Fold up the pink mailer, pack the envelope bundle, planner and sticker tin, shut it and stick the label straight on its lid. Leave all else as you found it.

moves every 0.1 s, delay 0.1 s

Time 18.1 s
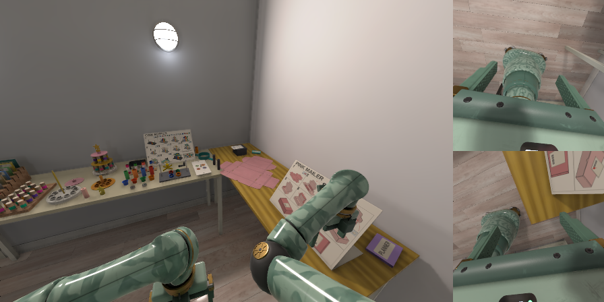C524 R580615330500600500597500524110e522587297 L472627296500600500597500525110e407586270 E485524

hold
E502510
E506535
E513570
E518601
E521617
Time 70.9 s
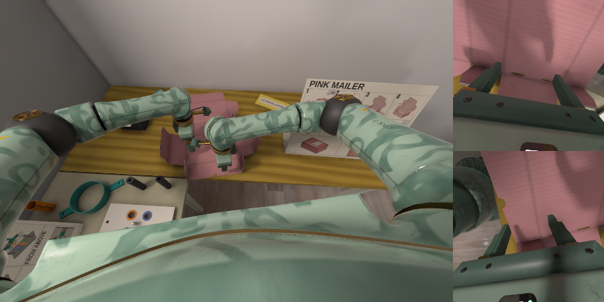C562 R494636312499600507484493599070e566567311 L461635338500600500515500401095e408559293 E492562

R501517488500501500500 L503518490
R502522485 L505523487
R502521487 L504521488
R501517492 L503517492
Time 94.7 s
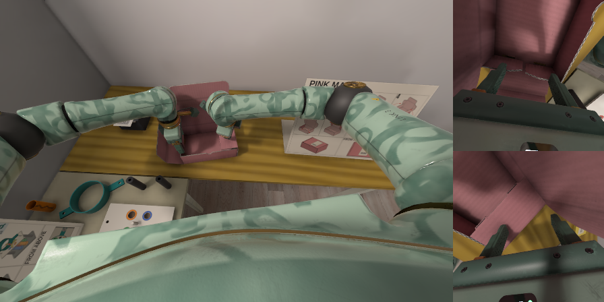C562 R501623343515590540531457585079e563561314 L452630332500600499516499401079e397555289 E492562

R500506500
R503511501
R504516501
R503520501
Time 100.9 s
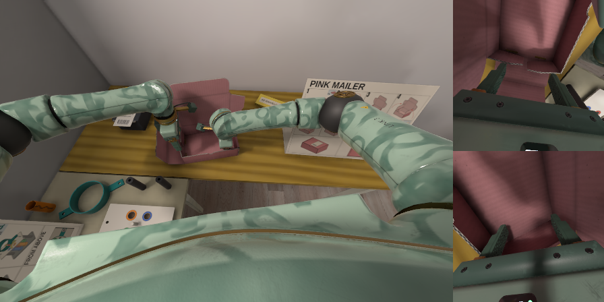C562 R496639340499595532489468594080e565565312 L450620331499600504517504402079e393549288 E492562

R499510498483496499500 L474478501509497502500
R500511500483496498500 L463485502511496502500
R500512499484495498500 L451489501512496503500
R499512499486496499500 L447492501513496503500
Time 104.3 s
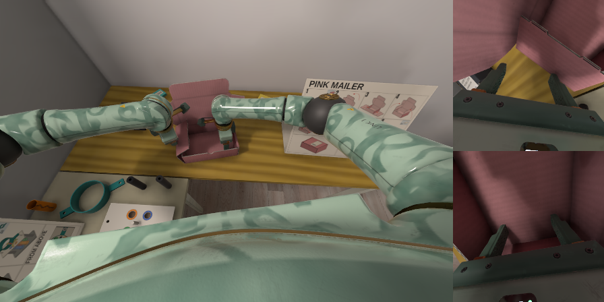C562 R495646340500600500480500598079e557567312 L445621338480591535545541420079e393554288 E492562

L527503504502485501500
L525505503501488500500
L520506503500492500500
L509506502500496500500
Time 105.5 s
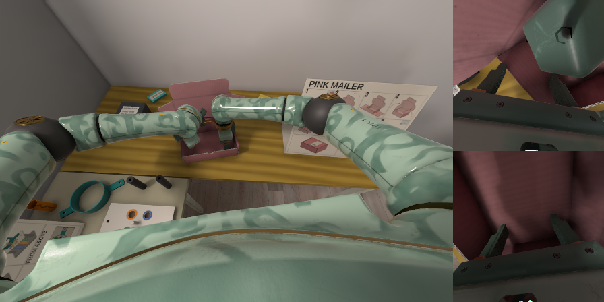C562 R495647341500600500481500598079e557567313 L454632339472590535556545430080e406562293 E492562

L507515505497516498500
R500510499500499500500 L508515506496517498500
L507514506496515498500
L506511504496510497500
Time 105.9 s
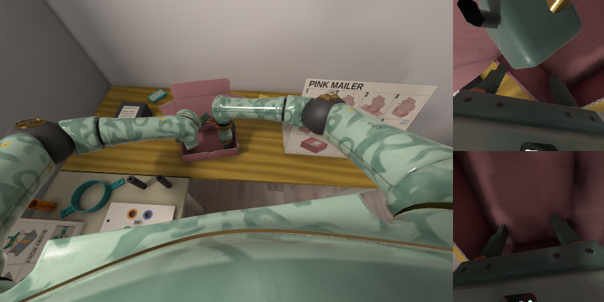C562 R496646341500600499481500598079e557567313 L456634341477589540542546422080e405563292 E492562

hold
L506511502
hold
L505510502497504498500
L501506502502504500500
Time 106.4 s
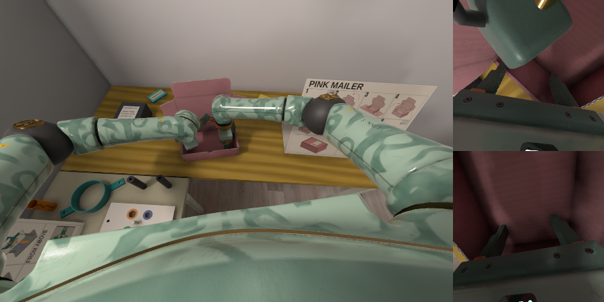C562 R496646341500600500481500598079e557567313 L456634341478588542540547421080e405563292 E492562

L496502503508504503500
R503511500 L491500503510507504500
R505513501 L488500502510509504500e486498493
R507514501 L488500500506510502500
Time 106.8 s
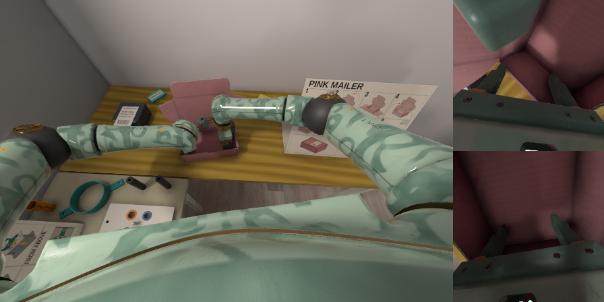C562 R495646340499600499481500598079e557567312 L453633341477580556531560426079e402564289 E492562

R509516501 L489500500502508501500
R509516501 L491501501499505501500
hold
L491501501
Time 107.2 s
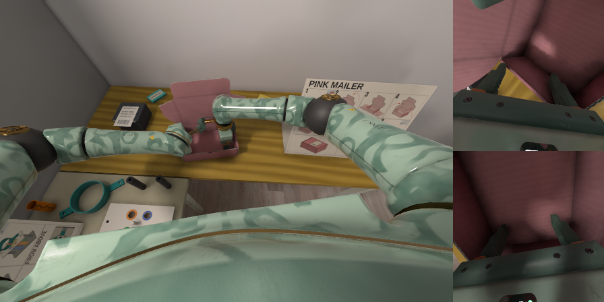C562 R495646340498600499481500598079e558567312 L452633341484579559527561425079e398562287 E492562

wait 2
L490501501
L490502501
L491508501
L492514501
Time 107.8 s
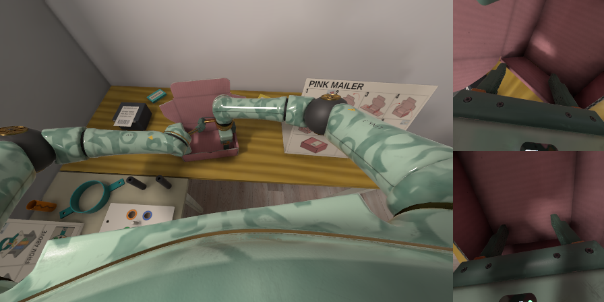C562 R495646340498600499481500598079e558567312 L452633341484579559527561426079e398563287 E492562

L493517502
L493518502
L494518502
L494519502
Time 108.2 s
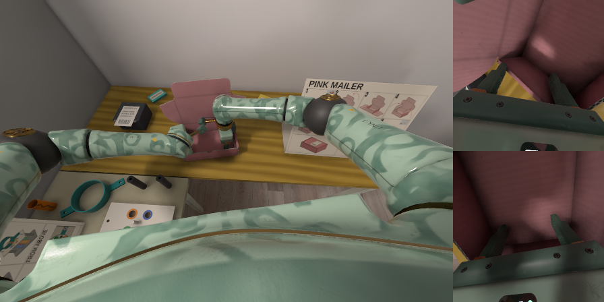C562 R495647341498600499481500598079e558568313 L453635341483578560526563427079e399565288 E492562

R508516501 L495519502
hold
hold
hold
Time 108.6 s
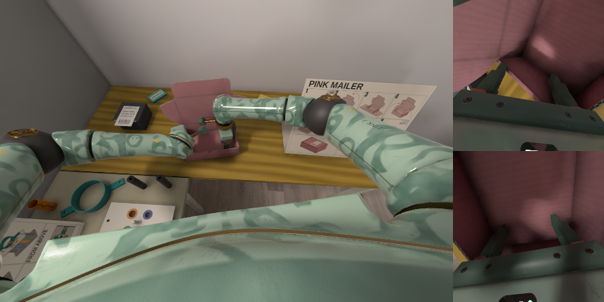C562 R495646341498600499481500598079e558568313 L453635342482577561525564427079e400565288 E492562

R505493500 L498498501
R502470498 L500478501e495484505
R498449498 L502459499495501500500e491474507
R500441493 L500451492494502499500e487469504
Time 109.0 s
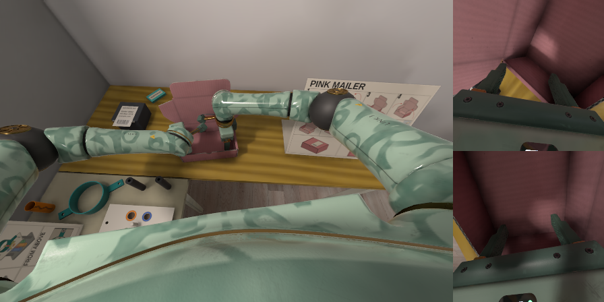C562 R496635338500600499480501598080e561561313 L453627339482579558525561425079e398559287 E492562

R503441490 L493456487491504499500
R505443489 L486463485489505499500
R508448483500501500500 L477470480487505498500
R511452478500504500500 L470472476486506497500
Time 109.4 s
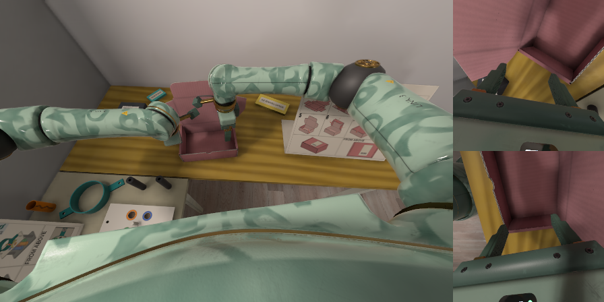C562 R498613334499600500480500598080e568548317 L447611334487587547521549415079e388548285 E492562

R512460476500510500500 L466474472485506497500
R511467478499516499500 L465475471485506498500
R510471479499519499500 L464476471485506498500
R510472479500520500500 L463475471485506497500
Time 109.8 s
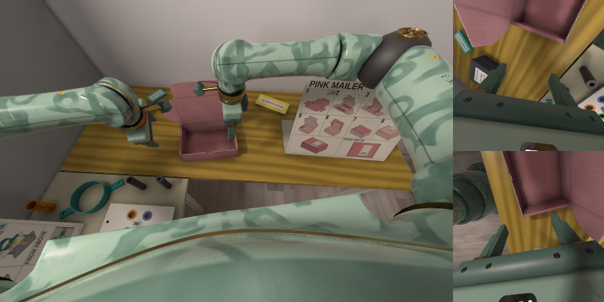C562 R502598325500600500499500600080e574536318 L433601323493595529514530406079e374538272 E492562

R510471478500520500500 L463475471484506497500
R510471479500521500500 L463475471484507498500
R510471479499521500500 L463475471484507498500
R511472479499520500500 L466476472485506498500
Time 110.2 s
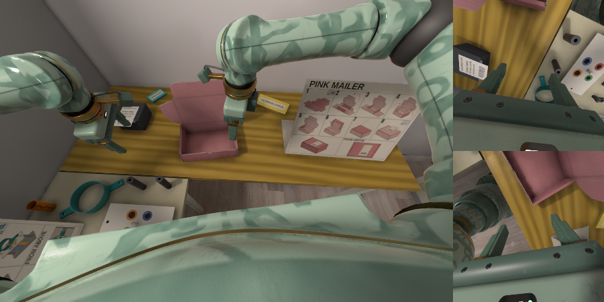C562 R506586317499600500528500596080e578524317 L418590311498600508505508400079e366531257 E492562

R511471479500520499500 L478485482490504498500
R510471479500520499500 L491494492
R510472480499520500500
R510474481499519500500
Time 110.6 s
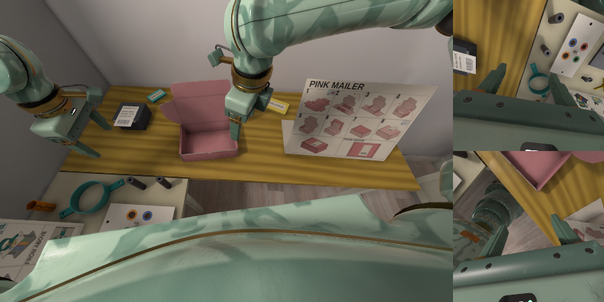C562 R510574309500600500553500585080e582511313 L412586306501600500502500400079e364530252 E492562

R507483487500513500500
R503493494
hold
hold
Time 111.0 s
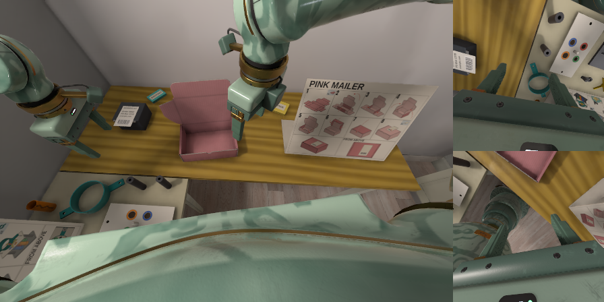C562 R511570305500600500563500578080e583506311 L412586306500600500502500400079e364530253 E492562

hold
hold
hold
R501499499 L500500498
hold
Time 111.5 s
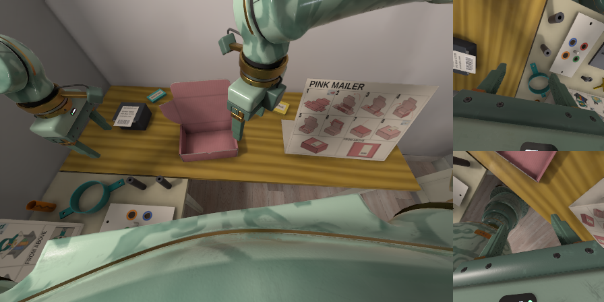C562 R512570305500600500563500578080e583506311 L412586306500600500502500400079e364530252 E492562

hold
R500500499
hold
B500498499
B501493498
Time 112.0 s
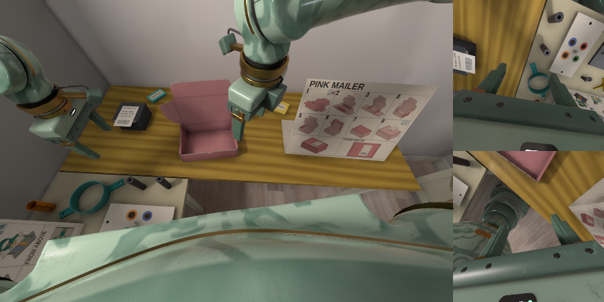C562 R512570305500600500563500578080e584506311 L412587306500600500502500400079e364530252 E492562

L501499500 B502484496
B504475494
B505466492
B506459490
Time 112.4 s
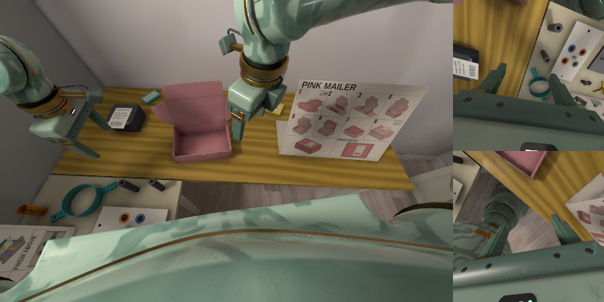C562 R512570305500600500563500578080e584506311 L412586306500600500502500400079e364530252 E492562

B506452489
B507446487
B508441486
B508437484
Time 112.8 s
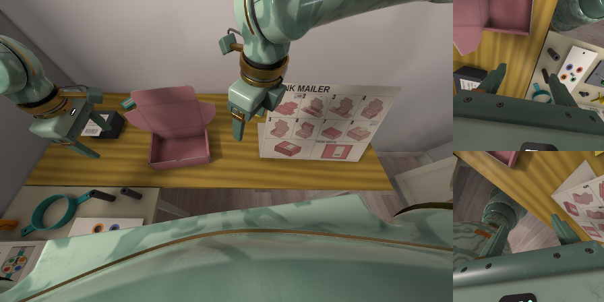C562 R512570305500600500563500578080e584506311 L412586306500600500502500400079e364530253 E492562

B508433484
B509430483
B510429483
B509430483
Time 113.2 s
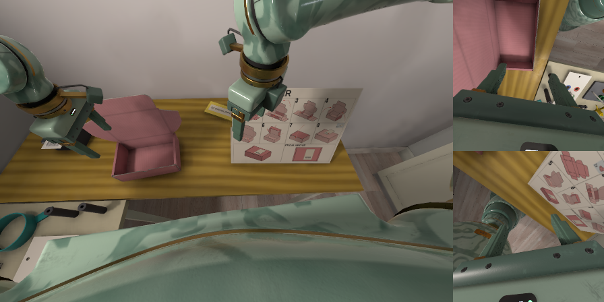C562 R512570305500600500563500578080e583506311 L412586306500600500502500400079e364530253 E492562

B509431483
B508433484
B508436485
B508440486
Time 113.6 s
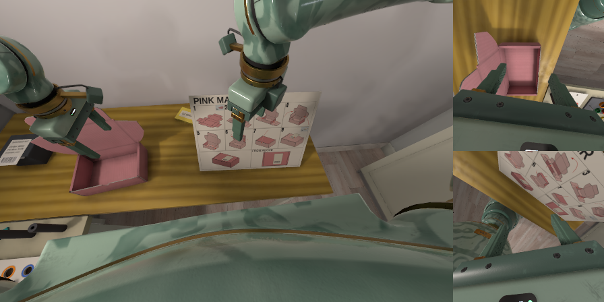C562 R512570305500600500563500578080e583506311 L412586306500600500502500400079e363530252 E492562

B508446486
B506452488
B505459490
B504467492
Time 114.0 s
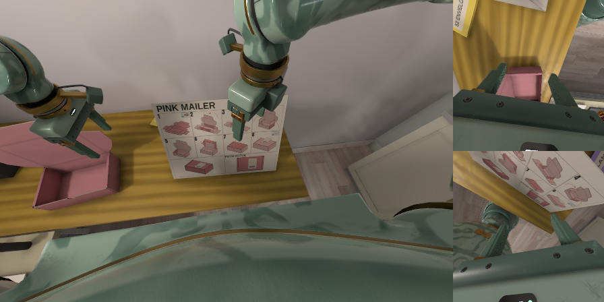C562 R512570305500600500563500578080e583506311 L412586306500600499502499400079e363530252 E492562

B504475494
B503483496
hold
hold
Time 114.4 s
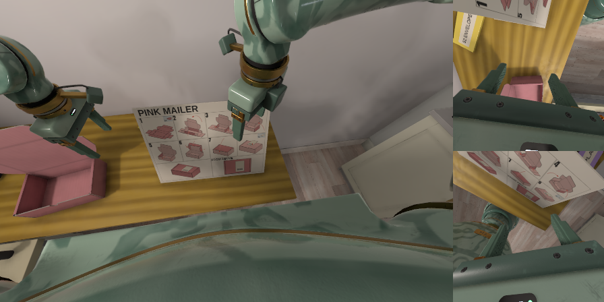C562 R511570305499600500563500578080e583506311 L412586306500600499502499400079e363530252 E492562

hold
hold
hold
hold
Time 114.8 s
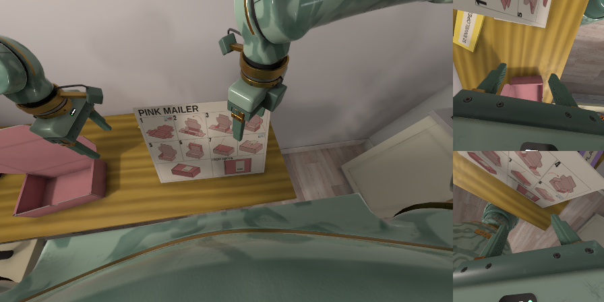C562 R512570305500600500563500578080e583506311 L412586306500600500502500400079e364530252 E492562

R500503500e499499499 L500504500e500507501
R499511500e499500499 L499512500e499518502
R500520500e498506500 L500520500e498529502
R500526501e498512502 L500525500e498534503
